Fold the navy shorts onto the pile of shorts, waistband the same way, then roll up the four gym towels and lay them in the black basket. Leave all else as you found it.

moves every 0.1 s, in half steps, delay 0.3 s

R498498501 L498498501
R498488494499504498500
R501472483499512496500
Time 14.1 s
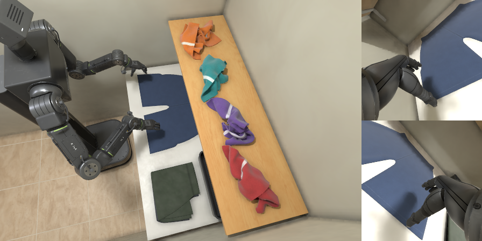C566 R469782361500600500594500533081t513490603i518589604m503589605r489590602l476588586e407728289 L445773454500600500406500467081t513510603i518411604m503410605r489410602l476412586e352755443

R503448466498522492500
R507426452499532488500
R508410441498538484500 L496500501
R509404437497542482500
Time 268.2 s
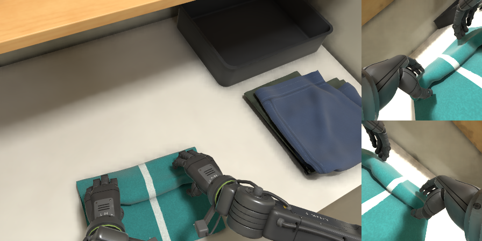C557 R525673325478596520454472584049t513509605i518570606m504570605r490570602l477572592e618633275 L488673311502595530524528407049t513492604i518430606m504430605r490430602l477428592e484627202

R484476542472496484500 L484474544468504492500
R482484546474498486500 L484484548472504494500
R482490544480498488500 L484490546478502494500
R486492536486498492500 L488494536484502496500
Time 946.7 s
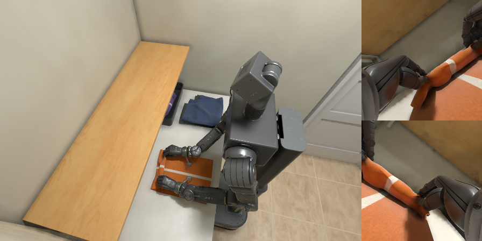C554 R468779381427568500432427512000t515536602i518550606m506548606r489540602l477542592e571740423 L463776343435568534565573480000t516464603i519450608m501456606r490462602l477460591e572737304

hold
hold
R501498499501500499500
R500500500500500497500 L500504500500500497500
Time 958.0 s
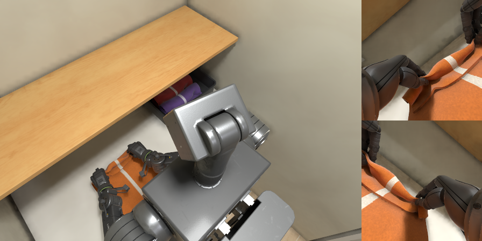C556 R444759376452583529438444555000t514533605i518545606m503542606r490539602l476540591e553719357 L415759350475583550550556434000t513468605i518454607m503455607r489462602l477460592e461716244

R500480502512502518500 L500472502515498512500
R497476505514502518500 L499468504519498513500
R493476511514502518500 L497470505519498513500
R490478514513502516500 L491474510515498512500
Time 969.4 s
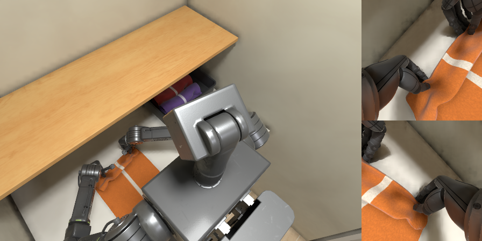C556 R439765381507598484421515560005t513522605i518539604m503540605r490539603l476540592e530707376 L414765352516598492554484417003t513476605i517460605m503460605r489462602l477460592e426702262

Ri498479488m501486493 Li496524485m501512493
Rt506541475i497478487 Lt506458475
Rt506542475 Lm502513493
R502498499503500505500i497477487 L502498499505500503500t506457475
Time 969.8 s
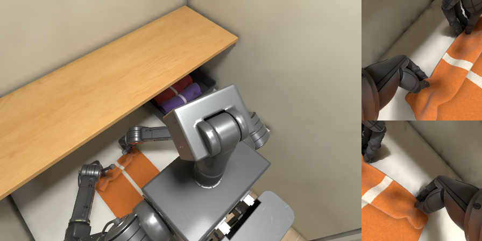C556 R439765381507598484421515560001t513527604i517540605m504541605r490539603l476540592e530707376 L414765352516598492554484417001t513474604i518460605m503460605r489462602l477460592e426702262

R505494497508502510500 L503492497513498507500
R507486496515502520500t506543474i496477486 L505486495521498514500t506457474
R510480494522504528500 L506480491528496520500m502513492
R510476492525504533500t506544474 L508476492533496523500
R511474490526504534500m502486491 L511474490535496525500
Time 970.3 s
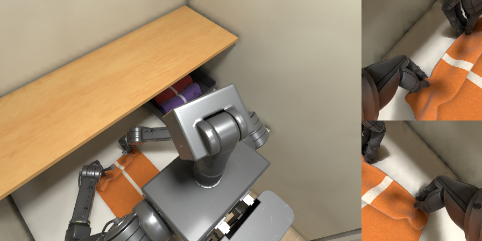C556 R439764381504599486421512560001t513526604i518539604m504540606r490539603l476540592e531707376 L414764352514599495555488417001t513473604i518459605m503461606r489462602l477460592e426702261

R511474490528504536500 L511474490537496526500
R511476490528504536500 L511476490537496526500
R513478489528504536500i496476485 L511476488537496526500
R516480487528504536500e545520470 L513478489537496526500
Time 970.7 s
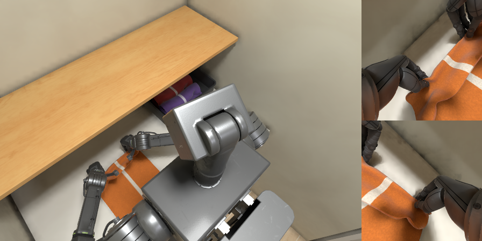C556 R440761381487599499422490562001t513527604i518540605m503540606r490539603l476540592e538711374 L414761351502599513556509418001t514473604i518459605m503460606r489462602l477460592e430704253

R516480486528504536500e544518466 L514480487537496526500
R516482486528504536500 L514482487539496526500
R517482484527502538500 L516484486539496526500
R519486482528502536500 L517484484539496526500
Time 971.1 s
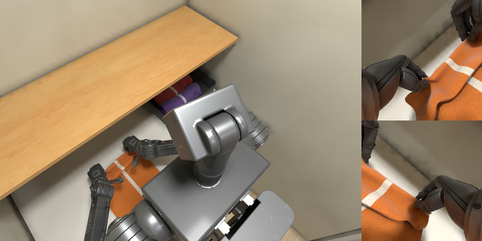C556 R441757380469594515428466561000t513528604i518541605m502541607r490539603l476540592e546714369 L415757350488594532555533423000t514472604i518458605m503460606r489462602l477460592e438708245

R522492479526504536500 L520490480537496526500
R525498475526504536500 L521496476535496525500
R528502470523504533500 L524506471529496522500
R529508468520502528500 L527514466524496519500
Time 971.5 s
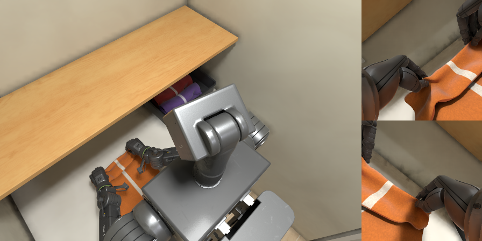C556 R443754378452583529437445555000t513529604i518542605m502541607r490539603l476540592e552717363 L417754349476583551550556434000t514472604i518458606m503460606r489462602l477460592e455714241

R529510468513500520500m503484490 L529518466517496515500
R529512468 L529518468
R528514470503500503500 L528516470
R526514472 L526514472e529490491
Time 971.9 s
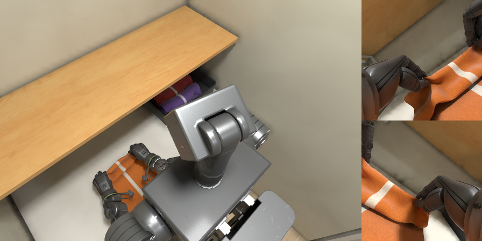C556 R446754374440570539449429548000t513529604i518542606m502542607r490539603l476540592e556719356 L420754345466570563544571445000t514471604i518458606m503460606r489462602l477460592e484718247

R526514472499500496500 L526514472497500497500e511492472
R526514472496500493500 L525516473493500494500e498492460
R523516475492498490500 L522516477489500493500
R520516478490498489500 L520518480489502493500
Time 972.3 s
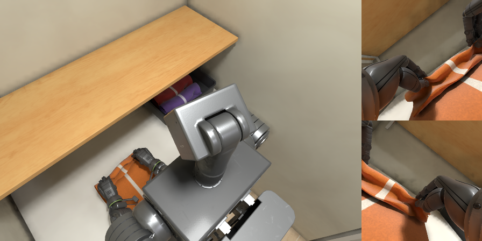C556 R451757369438567541451426547000t513529604i518542606m503542607r490539603l476540592e559719354 L424757341463567564543574448000t514471604i518457606m503460606r489462602l477460592e497717252

R514516485492498490500 L514516485489502493500
R511514490492500490500 L509514490489502493500
R506510493
R503504497 L503506497
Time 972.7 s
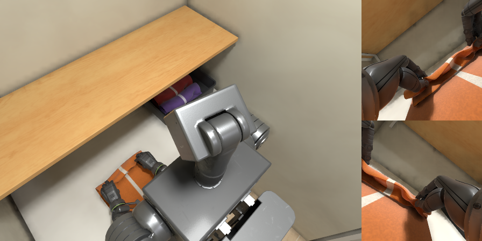C556 R454759365441572538447431549000t513529604i518542606m503542607r490539603l476540592e562719352 L428759337466572561545569443000t514471604i518458606m503460606r489462602l477460592e497716246

L502502499499500498500
hold
hold
hold
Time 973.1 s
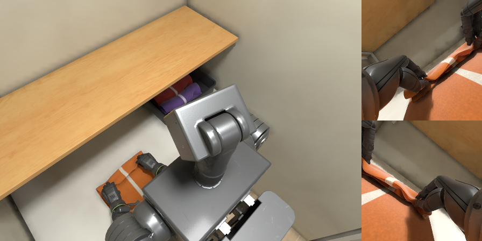C556 R455761364444575536444434551000t513529604i518542606m503542607r490539603l476540592e563719351 L428761336468575558546566441000t514472604i518458606m503460606r489461603l477460592e494715243

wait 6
R500496500501500502500 L500496498502500500500
R500494502503500505500 L500490498505500503500
R500488502504500507500 L502482499509500506500
R500484502506500508500 L502476499511498507500
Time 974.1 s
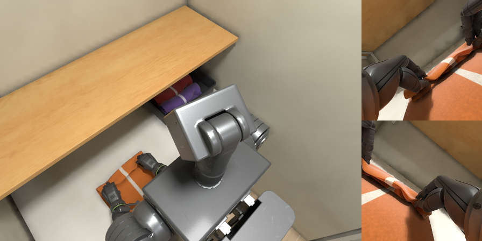C556 R455761364444575536444434551000t513529604i518542606m503542607r490539603l476540592e563719351 L428761336469575558547565440000t514472604i518458606m503460606r489461603l477460592e494715242

R500480500508500510500 L505472497511498507500
R500478498508502510500 L503470495511498507500
R503478495506502510500 L508470492509500506500
R506478491506502508500 L511474488507500506500
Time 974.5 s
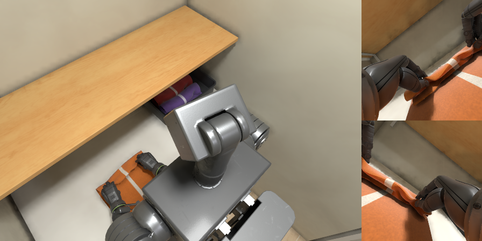C556 R455759365442572538447431549000t513529604i518542606m503542607r490539603l476540592e563719352 L428758336467572561545569444000t514471604i518458606m503460606r489462602l477460592e496715243

R511486488 L515484483505500503500e521490491
R516494486503500503500 L518494480e521488489
R517502484 L520502478e518490486
R517506482500500500500 L520506480500500500500e514490485
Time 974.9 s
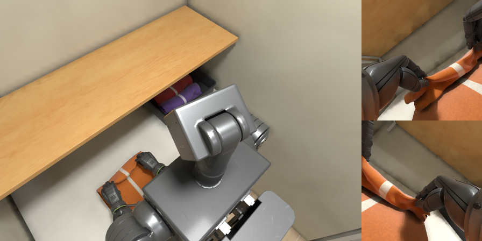C556 R455756364439568541451427547000t513529604i518542606m503542607r490539603l476540592e563719352 L430754335464568564543573447000t514471604i518457606m503460606r489462602l477460592e500714244

R515510483499500498500 L517510484498500500500e508492486
R514512487497500497500 L514514487496500499500e502494486
R509512490497500497500 L511514490497500497500
R506510493497500497500 L508512492
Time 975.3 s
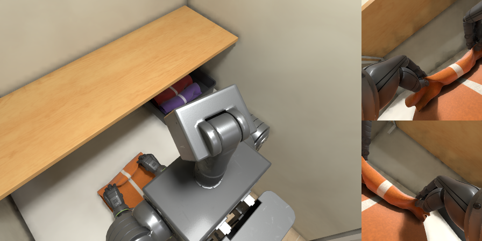C556 R458756362438567541451426547000t513530604i518542606m503542607r490539603l476540592e565719351 L432754331464567565543574447000t514471604i518457606m503460606r489462602l477460592e503712242

hold
hold
R502500499
L500500500
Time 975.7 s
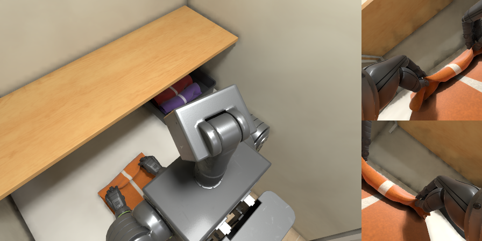C556 R459758360439569540450428548000t513529604i518542606m503542607r490539603l476540592e566719350 L434756330465569563544572446000t514471604i518457606m503460606r489462602l477460592e503711240

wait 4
L498500500
hold
hold
hold
R500500500 L503502497498500500500
R500502500500498498500 L505504495
R500504500499498498500 L508508492497500497500
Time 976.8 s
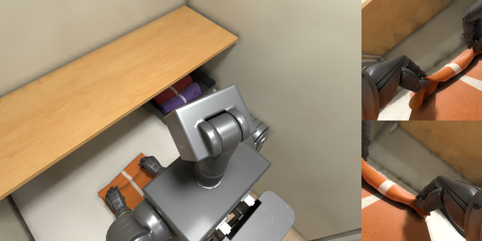C556 R459758360440569540450428548000t513529604i518542606m503542607r490539603l476540592e567719350 L434756330465569563544572446000t514471604i518457606m503460606r489462602l477460592e503712240

R500506500497498495500 L508510492495500497500
R500508502495500495500 L505514495493500496500
R498510501495500495500 L502516499493500496500
R498510501495500495500 L497516503493502494500
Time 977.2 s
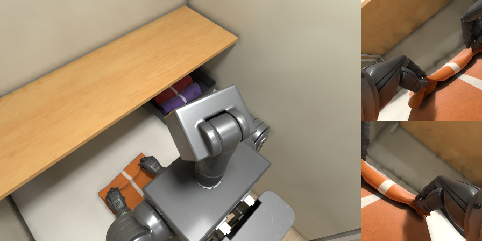C556 R459758360440570539449429548000t513529604i518542606m503542607r490539603l476540592e567719350 L435757329465570563544571445000t514471604i518457606m503460606r489462602l477460592e503711239

R497510503495500495500 L492514506493502494500
R497508505495500495500 L489510510
R497504505497500495500 L489506510
R497502503 L493502511498500500500
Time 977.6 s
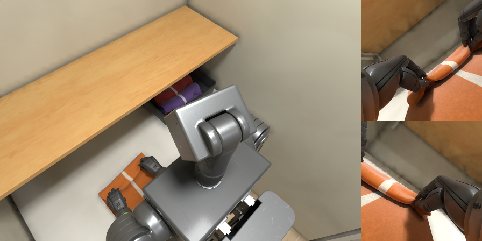C556 R459760360442573537446432550000t513529604i518542606m503542607r490538602l476540592e566719350 L435760329468573560546568442000t514471604i518457606m503460606r489462602l477460592e502711238

R498500501499500498500 L494500507
L497500505
hold
hold
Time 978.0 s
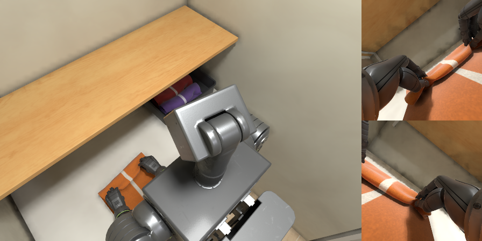C556 R458761361444575536445434551000t513529604i518542606m503542607r490538602l476540592e566719350 L433761330469575559546566441000t514471604i518457606m503460606r489462602l477460592e498712238

hold
R502500499491498487500t506540475i496474485l500501500 L502500499488502491500t505460476i496526485
R505500495482498475500t504531485i498484492m501492494r499506501l499505501e509498504 L505500495475502483500t503469485i497516492m501506495r500494501l498495501
R510498492474496466500t501507497i499504499m500509499r499514501l498515502 L508498492465504476500t500492497i499496499m500490499r498483501l497486501
R511496488472496464500t500488501i500519500m500519499r500522500l500523500 L511496488461504474500t499511501i500482500m500482500r499476501l499477500
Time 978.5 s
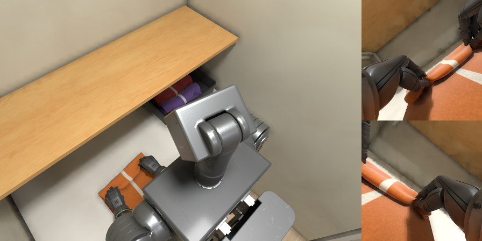C556 R458761361444575535444435551000t513529604i518542606m503542607r490538602l476540592e566719350 L433761331469575558546566441000t514471604i518457606m503460606r489462602l477460592e498713238

R509496490471494461500t500484501i500519500m501518499r500516499l501518499 L511498488460504471500t499516501i499481500m501481499r500485499l501480499
R504498493471494461500t500482500i500518499m502515498r501508499 L508500492460504471500t499518500i499481498m501484499r502492499l502488499
R501498496471494461500t500492500i500507499m501506499r501506499l501505499 L505500495458504471500t499508500i499492499m500493499r502495499
R500498498471494461500t500498500i500502500 L502500499458506473500t500501500i500499500m500498500l501498500
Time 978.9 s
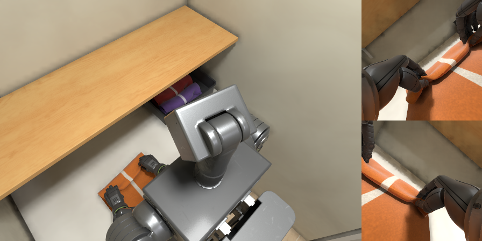C556 R460761360456586525435450557007t513530603i517548605m502551606r489551603l475553594e567719350 L434761330478586546552551431007t513471604i518451606m503450606r488447604l475447593e483711228

R498498500469496461500t500501500 L502498500458506473500
R498496500471496461500 L500498500459506473500
R498490500477496469500i500499500 L500490502469504477500
R498484500483496479500 L499484504477504484500e446492525
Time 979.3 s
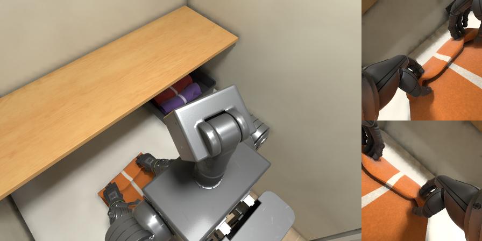C556 R461762358475596510425474562037t513514604i518564605m503564605r490562602l476564592e564719355 L435762328493596526556526421038t512486605i518435605m503436605r490437602l477435592e461708226

R497476503489498487500 L497476505486502490500e460492521
R496470507492498490500 L496468509489502493500
R488464515e476494523 L488464515
R480464522499500498500e473492524 L480462522499500498500
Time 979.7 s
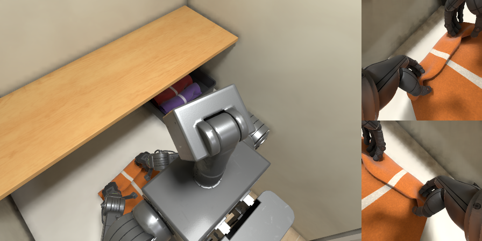C556 R461761358492600495422497562036t513515604i518563605m503564605r490564602l476565592e558718359 L435761328505600507556503417036t513485605i518437606m503436605r490436602l477434592e449707231

R471466532 L471466532
R466474537498500500500 L465472539499500498500
R465482539497500497500 L465482539
R468488535 L468490535496500499500
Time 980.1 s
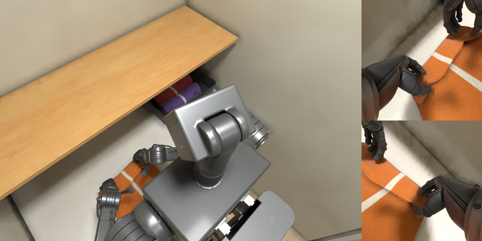C556 R459756360497600492421502561036t513515604i518563605m503564605r490564602l476565592e554718362 L434756330508600502555497417036t513485605i518437606m504436605r490436602l477434592e444706234

R479494524497500497500 L479494524496500499500
hold
hold
hold
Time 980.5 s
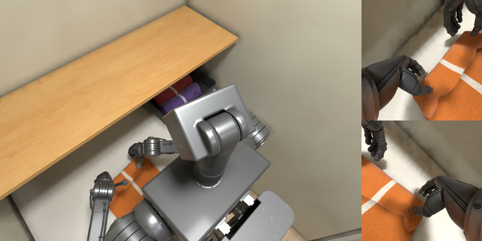C556 R453753366498600490421504561036t513515604i518563605m503564605r490564602l476565592e548716365 L428753336510600502555496417036t513485605i518437606m504436605r490436602l477434592e440706240

hold
hold
hold
R500498502 L500500502 B499500500
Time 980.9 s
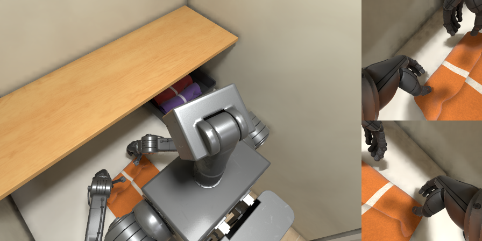C556 R452752367499599490421505561036t513515604i518563605m503564605r490564602l476565592e546716366 L427752337510599500555495417036t513485605i518437606m504436605r490436602l477434592e439707242

R497498505 L497498503 B498500500
R494498507 L494498507 B496500500
R494498509 L494498509 B494500500
R491500512 L491498512 B492500500
R488498514 L488498514 B491500500
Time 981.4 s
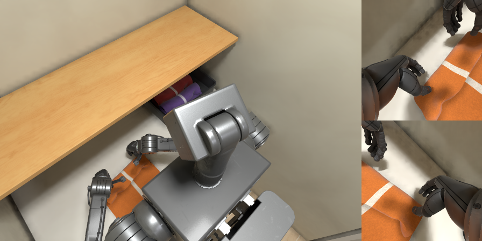C556 R452752367499599490421505561036t513515604i518563605m503564605r490564602l476565592e546716366 L427752337510599500555495417036t513485605i518437606m504436605r490436602l477434592e439707242

R485498517 L485498517 B490500500
R482498520 L482500520 B489500500
R480500522 L480500522 B488500500
R479500524 L479498524 B487500500
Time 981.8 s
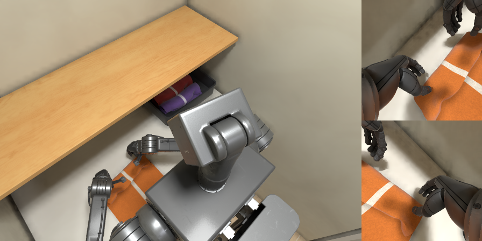C556 R452752367499599490421505561036t513515604i518563605m503564605r490564602l476565592e547715364 L427752337510599500555495417036t513485605i518437606m504436605r490436602l477434592e440707242

R477498525 L477498525 B486500500
R477498527 L477498527 B485500500
R474498528 L474498528 B484500500
R474498530502500500500 L474498530 B483500500
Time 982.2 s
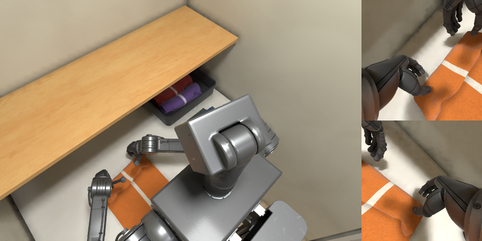C556 R452752367499599490421506561036t513515604i518563605m503564605r490564602l476565592e547714362 L427753337510599500555494417036t513485605i518437606m504436605r490436602l477434592e442707242

R473498532 L471498532 B483500500
R471498532 L471498532 B483500500
R469498531 L469498531 B483500500
R469498531 L471498532 B482500501
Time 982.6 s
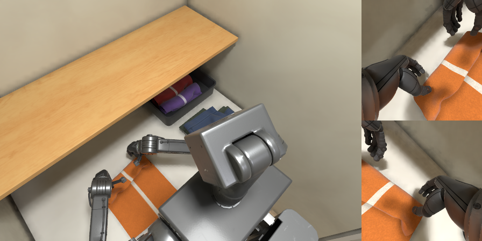C556 R452752367499599490421505561036t513515604i518563605m503564605r490564602l476565592e547713359 L427753337510599500555494417036t513485605i518437606m504436605r490436602l477434592e445708242

R471498532 L471498532 B482500501
R471496532 L471498532 B482500500
R473498532 L471498532 B483500500
R471498532 L471496532 B484500500
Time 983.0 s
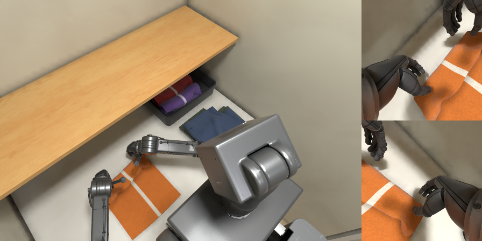C556 R452752367499599490421505561036t513515604i518563605m503564605r490564602l476565592e547711355 L427753337510599500555494417036t513485605i518437606m504436605r490436602l477434592e448707243

R474498530 L472498530 B484500500
R472498528 L474498528 B484500500
R477498527 L477498527 B485500500
R479496526 L477496525 B487500500
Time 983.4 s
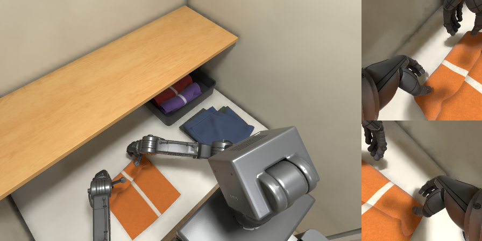C556 R452752367499599490421505561036t513515604i518563605m503564605r490564602l476565592e547708351 L427752337510599500555494417036t513485605i518437606m504436605r490436602l477434592e452707244

R479498524 L479498524 B488500500
R480498522 L479498524 B489500500
R482500520 L482498520 B489500500
R485498517 L485498517 B491500500
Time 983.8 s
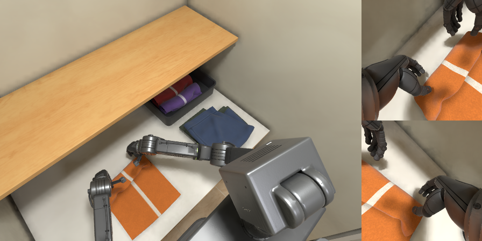C556 R452752367499599490421505561036t513515604i518563605m503564605r490564602l476565592e546705348 L427752337510599500555494417036t513485605i518437606m504436605r490436602l477434592e455706244

R488498514 L488498514 B492500500
R491498512 L491498512 B494500500
R491498510 L493498511 B495500500
R496498507 L494498507 B497500500
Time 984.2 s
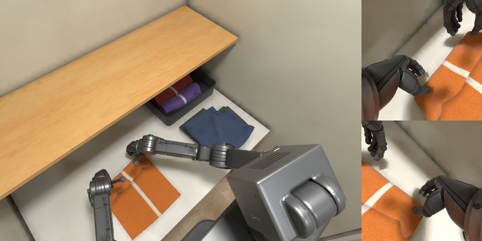C556 R452752367499600490421505561036t513515604i518563605m503564605r490564602l476565592e546703345 L427752337510599500555495417036t513485605i518437606m504436605r490436602l477434592e457705245

hold
hold
R502498500
hold
